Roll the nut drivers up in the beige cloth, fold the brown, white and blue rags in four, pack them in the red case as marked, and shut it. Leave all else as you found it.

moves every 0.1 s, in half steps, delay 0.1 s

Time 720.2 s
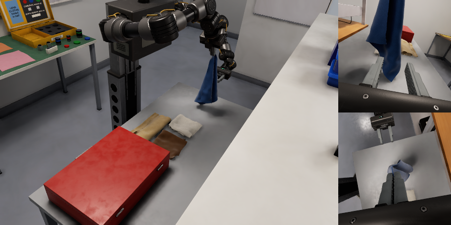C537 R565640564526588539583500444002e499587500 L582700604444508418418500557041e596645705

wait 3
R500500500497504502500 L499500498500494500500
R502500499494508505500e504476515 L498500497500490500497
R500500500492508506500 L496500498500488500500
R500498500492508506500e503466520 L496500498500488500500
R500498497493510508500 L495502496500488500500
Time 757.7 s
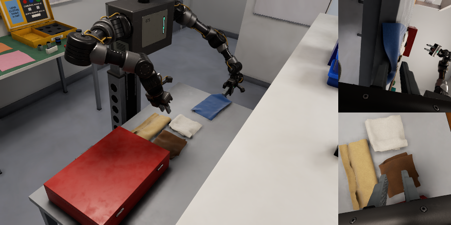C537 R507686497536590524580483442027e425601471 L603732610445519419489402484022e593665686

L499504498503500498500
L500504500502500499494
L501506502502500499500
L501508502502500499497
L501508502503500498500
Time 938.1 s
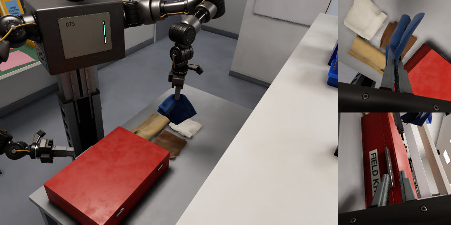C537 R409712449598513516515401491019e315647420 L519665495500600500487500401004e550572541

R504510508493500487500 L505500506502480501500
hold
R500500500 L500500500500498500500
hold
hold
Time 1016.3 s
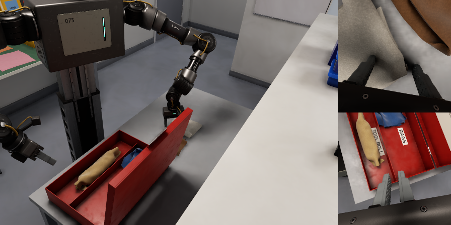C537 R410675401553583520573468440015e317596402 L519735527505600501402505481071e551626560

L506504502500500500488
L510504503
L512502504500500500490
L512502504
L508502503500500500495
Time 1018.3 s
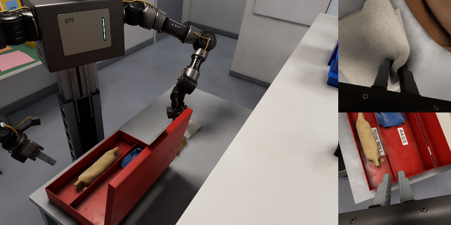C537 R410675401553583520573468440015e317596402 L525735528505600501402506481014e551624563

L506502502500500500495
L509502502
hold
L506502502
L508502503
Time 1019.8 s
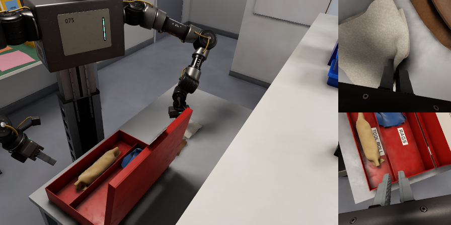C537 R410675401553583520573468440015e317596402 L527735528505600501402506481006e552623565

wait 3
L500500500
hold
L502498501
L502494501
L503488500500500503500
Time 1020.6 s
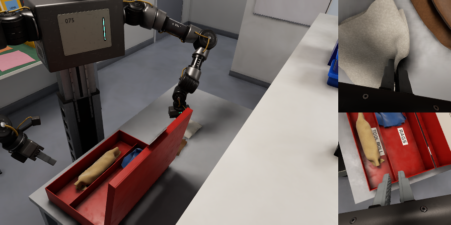C537 R410675401553583520573468440015e317596402 L527735528505600501402506481004e552623565

L503482500
L506474502499500504500
L509468502
L509464502499500504500
L509464502
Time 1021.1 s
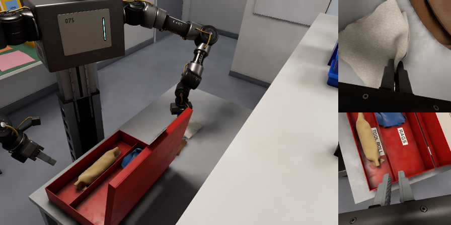C537 R410675401553583520573468440015e317596402 L529729528503600500402503481004e553619568

L509470502499500504500
L506478502
hold
L500496500
hold
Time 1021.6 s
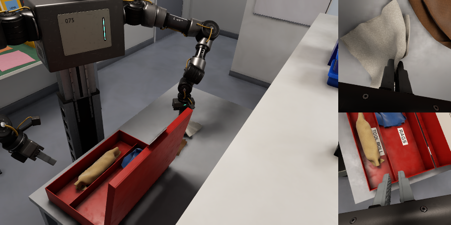C537 R410675401553583520573468440015e317596402 L530723529500600500402500481004e554615571

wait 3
L506490502
L510480503
L515470504
L516464502
L518460503
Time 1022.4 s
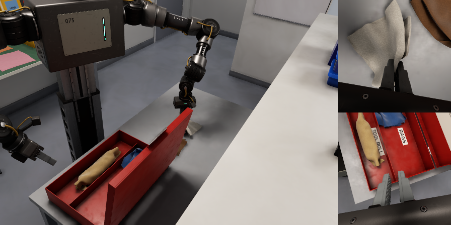C537 R410675401553583520573468440015e317596402 L532719529500600500402500481004e554612573

L519458505
L519458505
L519458502
L518460503502498501500
L515460504
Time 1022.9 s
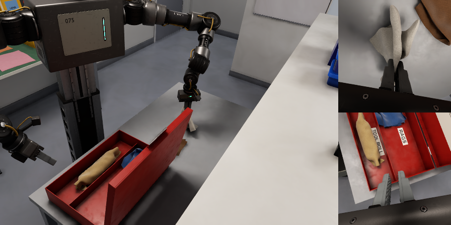C537 R410675401553583520573468440015e317596402 L537709530500600500402500481004e555606578

L516460502e502474514
L518460503500500500500e501474516
L516460505e499476517
L516460505e499476514
L515460504
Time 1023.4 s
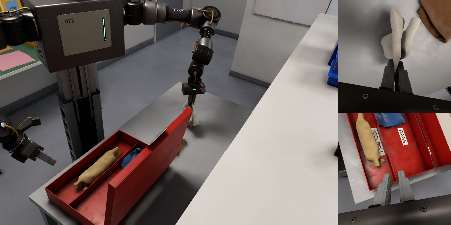C537 R410675401553583520573468440015e317596402 L541699531500600500402500481004e555600582

L514460501
L512460501
L510462503
L508464503
L506466499
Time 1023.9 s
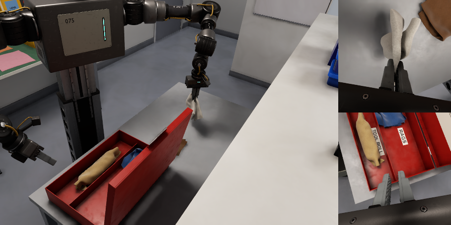C537 R410675401553583520573468440015e317596402 L544689532500600500402500481004e555595586

L499468494500490500500
L493466487497482500500
L483466477496476499500e501480488
L477466467496476499500e505468476
L469468458496476502500
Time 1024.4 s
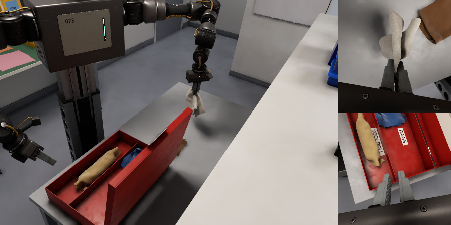C537 R410675401553583520573468440015e317596402 L543680529500600498404499470004e555591586

L465468450496476502500e506468452
L462474448496474499500e505468444
L463476446496476499500e503472440
L462484448496476502500e502482441
L462488448496476502500
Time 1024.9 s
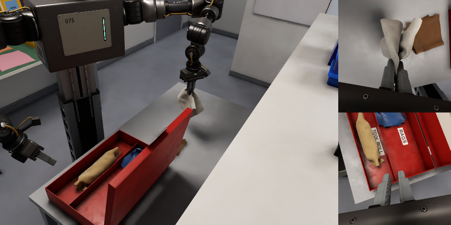C537 R410675401553583520573468440015e317596402 L535673517501600495413498450004e556583573

L462496451496474502500
L463498449495472504500
L463498449495472504500
L461500450495474504500
L459500451495474504500
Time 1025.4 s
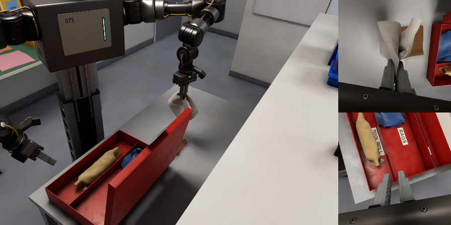C537 R410675401553583520573468440015e317596402 L525671504500600491427494432004e556582558

L459498448494474505500
L457498447494474505500e486494439
L456500446495472504500
L456500446495472504500
L454500445495472504500
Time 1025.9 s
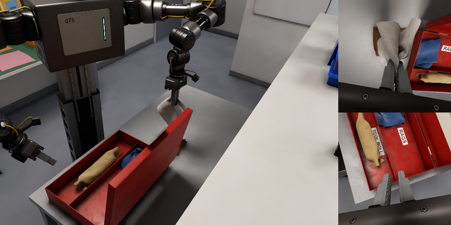C537 R410675401553583520573468440015e317596402 L516671492499599487443489419004e553581542

L455500443495474504500
L457500444495474504500
L457500444494474505500
L457498444494474505500
L459498446495472504500e466496439
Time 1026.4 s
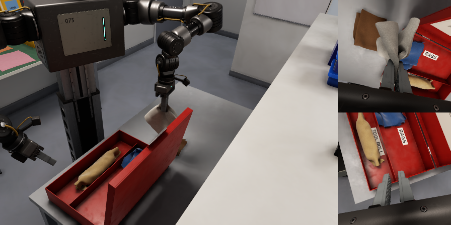C537 R410675401553583520573468440015e317596402 L503671477500598482467483407004e547582525

L460498444495472504500e463496439
L460500444495472504500e462502441
L460500444495474504500e465502448
L462500441493474502500
L462502438492476501500
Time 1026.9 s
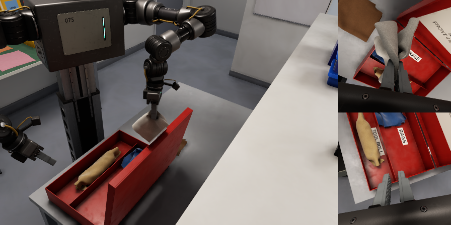C537 R410675401553583520573468440015e317596402 L493671462501598478490479403004e538582510

L460504434492476501500
L458508433490476500500
L458510433490476500500
L458510433491476498500
L460510434493476500500
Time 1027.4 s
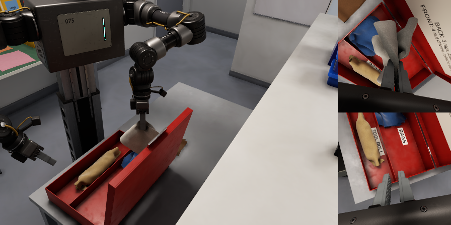C537 R410675401553583520573468440015e317596402 L483673445506596472511472405004e525585496

L463510436492476501500
L468510443490476500500
L472508451490476500500e448510465
L480506464490476500500e456506472
L485504473492478501500
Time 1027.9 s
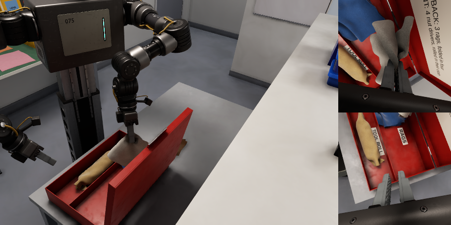C537 R410675401553583520573468440015e317596402 L473675430513594468531466411004e510589485

L494504485494484501500
L499500494
hold
hold
hold
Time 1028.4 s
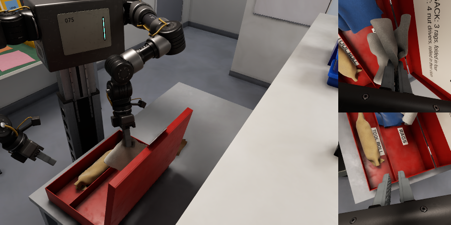C537 R410675401553583520573468440015e317596402 L472676426516593466541462417004e506590483

hold
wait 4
R500500500500500500519
hold
hold
hold
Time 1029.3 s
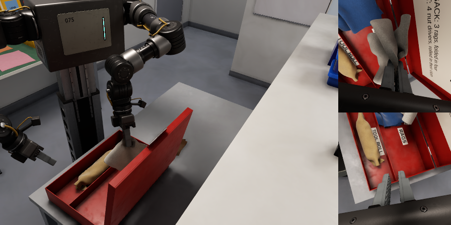C537 R410675401553583520573468440023e317596402 L471676426516593466541462417004e506590483

hold
hold
R500498503500500500519
hold
R500500500
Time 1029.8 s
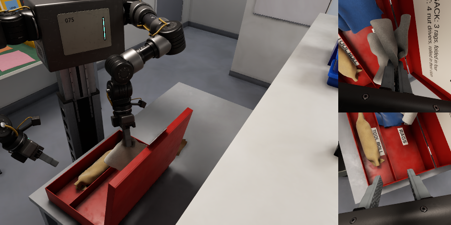C537 R410675401553583520573468440048e317596402 L472676426516593466541462417004e506590483

hold
R500500500500500500519
hold
hold
hold
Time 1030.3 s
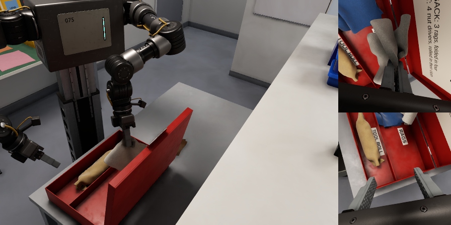C537 R410675401553583520573468440072e317596402 L471676426516593466541462417004e506590483

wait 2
L497502490
L493504480497500500500
L489508471496502502500
L490510467495502504500
L490512464
L491514463495500504500
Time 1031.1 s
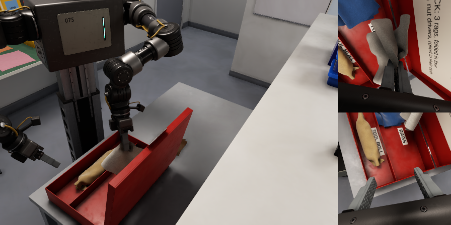C537 R410675401553583520573468440072e317596402 L470677421514592464541461417004e504592481

L489516461495500504500
L490518460495502504500
L490520460496502502500
L491520463495500504500
L493522467495500504500
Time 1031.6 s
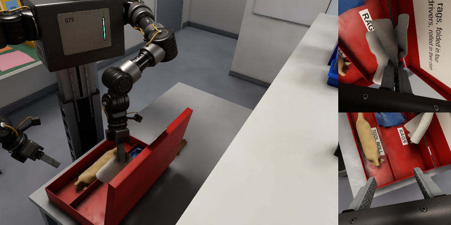C537 R410675401553583520573468440072e317596402 L467682411512591461541460418004e498596479

L495524471495502504500
L499524474
L503524480495500504500
L503528482495500504500
L505530486493500502500
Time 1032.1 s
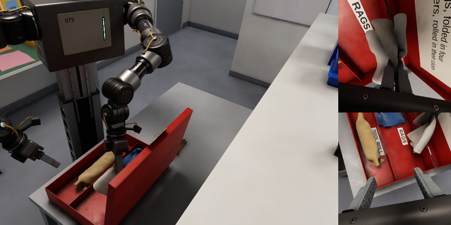C537 R410675401553583520573468440072e317596402 L466688403509590458541458419004e495602478

L506534489
L506532492494500501500
L500526500496504499500
L498520506497506498500
L495514514500506497500e503498500
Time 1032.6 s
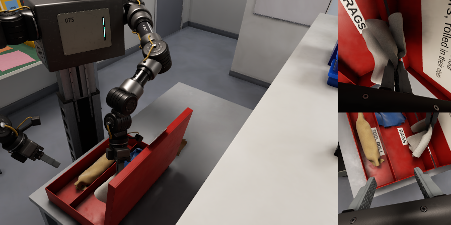C537 R410675401553583520573468440072e317596402 L467695401508589454542456421004e494608479

L495512519502506497500e504498501
L494508521501508496500e506500502
L495508524501508496500e508502503
L495508526501510496500e512498504
L494506528501510496500
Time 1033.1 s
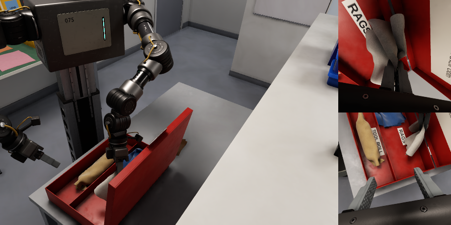C537 R410675401553583520573468440072e317596402 L466699405508588454534454418004e496609479

L495504529501510496500
L495506529501510496500
L498508529501510496500
L500510530501510496500
L500512530499510494500
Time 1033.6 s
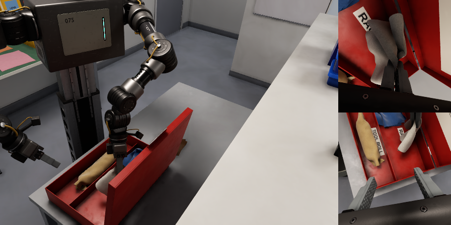C537 R410675401553583520573468440072e317596402 L465701413507589454525454415004e500608481

L501516531501510496500
L502518530501510496500
L504518528501510496500
L504520528501510496500
L504522528500508497500
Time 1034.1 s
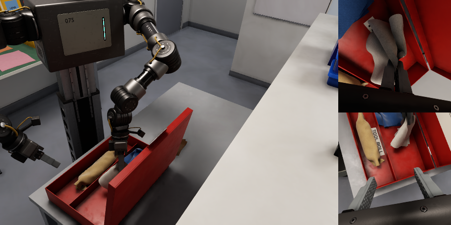C537 R410675401553583520573468440072e317596402 L465705420507588454515453413004e503610483

L502524530501506498500
L504526528501506498500e510510507
L503522522500506497500e506508505
L502516517498506499500e508508506
L501508508500504500500e505504504
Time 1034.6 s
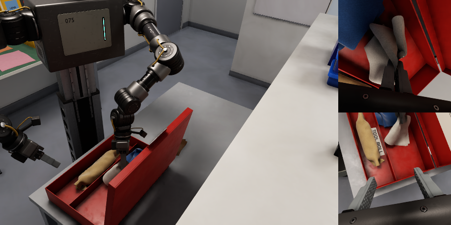C537 R410675401553583520573468440072e317596402 L466711427506588454509453412004e506612485

L502504504
hold
hold
hold
L499490492500498500500
L498478483499494502500
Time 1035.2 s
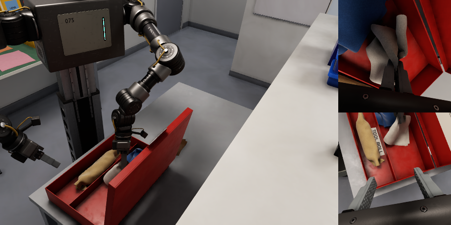C537 R410675401553583520573468440072e317596402 L466712428505588454507453412004e507613485

L497470475499492502500
L496466469499492502500
L496466466499492502500
L496468469498492503500
L498472470498492503500
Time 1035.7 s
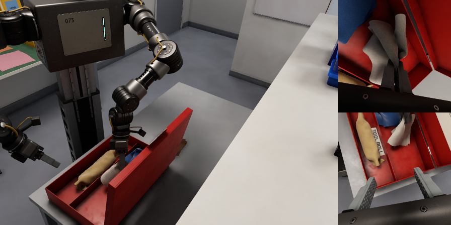C537 R410675401553583520573468440072e317596402 L465705421506588453513453413004e504609483

L499474472498492503500
L501476473496492505500
L501476473496492505500
L502478471496492505500
L503480472496492505500e492486494
